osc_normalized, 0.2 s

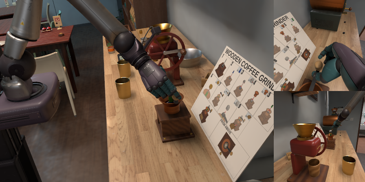R 565 -144 1120, 59 1 -81, 2 -100 0, 27, tips 15 18 124, 15 75 125, 6 43 74, -10 40 66, -21 39 60. Base. Camera 389 -912 1555, 6 88 -47, 98 -13 -12

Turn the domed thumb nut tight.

[0.001, 0.054, 0.120, 0.000, 0.000, 0.000, 0.54, 0.000, 0.000, 0.000, 0.000, 0.000, 0.000, 0.000, 0.000, 0.000, 0.000, 0.000, 0.000, -0.002, 0.006, 0.002, 0.000, 0.000, 0.000]
